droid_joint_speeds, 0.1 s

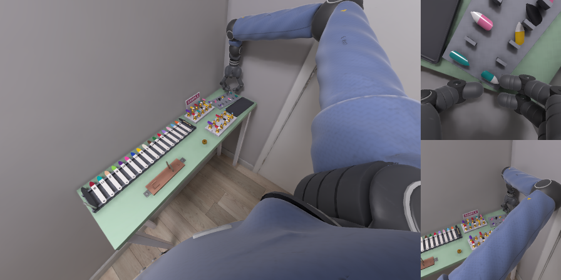R joints 109 46 -125 71 -73 17 69, 899 -556 28, 2 -2 -100, 70 71 0, 20, tips 0 -22 158, 15 21 160, -15 21 160. Torso joints 601. Base. Camera 128 -40 572, 58 -27 -77, -42 -91 0

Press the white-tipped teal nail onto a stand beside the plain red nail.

[0.00, 0.00, 0.00, 0.00, 0.00, 0.00, 0.00, 0.86, 0.000, 0.000, 0.000, 0.000, 0.000, 0.000, 0.000, 0.000, 0.000, 0.000, 0.000, 0.000, 0.00]
